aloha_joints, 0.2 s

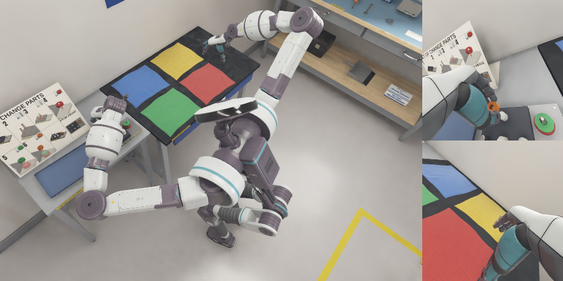R joints 46 137 -41 115 -29 19 152, 544 -630 959, 0 0 -100, 100 0 0, 119, tips 21 -14 152, 30 130 154, 6 130 155. L joints 119 42 -72 112 53 -95 75, 781 125 932, 0 0 -100, -98 -21 0, 23, tips 22 -36 153, 30 -79 154, 6 -80 154. Torso joints 278. Base. Camera -53 646 2158, 21 -50 -84, -87 -48 7
[2.074, 0.740, -1.258, 1.957, 0.923, -1.667, 1.302, 0.19, 0.022, -0.036, 0.153, 0.030, -0.079, 0.154, 0.006, -0.080, 0.154, 0.811, 2.394, -0.718, 2.003, -0.513, 0.332, 2.654, 1.00, 0.021, -0.014, 0.152, 0.030, 0.130, 0.154, 0.006, 0.130, 0.155, 0.278, 0.000, 0.000, 0.000]

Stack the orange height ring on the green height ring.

[2.069, 0.724, -1.255, 1.977, 0.940, -1.619, 1.232, 0.07, 0.022, -0.046, 0.151, 0.030, -0.073, 0.152, 0.006, -0.076, 0.153, 0.808, 2.392, -0.718, 2.003, -0.514, 0.331, 2.654, 1.00, 0.021, -0.014, 0.152, 0.030, 0.130, 0.154, 0.006, 0.130, 0.155, 0.279, 0.000, 0.000, 0.000]
